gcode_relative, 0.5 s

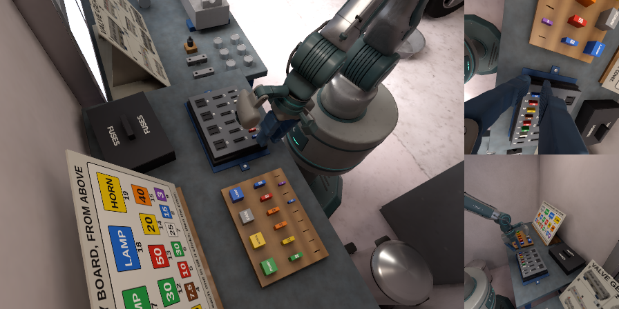R 389 151 940, 26 2 -96, 96 13 26, 21. Camera 602 475 1524, -19 -45 -88, -96 26 7

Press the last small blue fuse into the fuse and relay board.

G91 G1 X-15.1 Y113.0 Z-2.4 A-0.1 B0.0 C0.0 S21.4
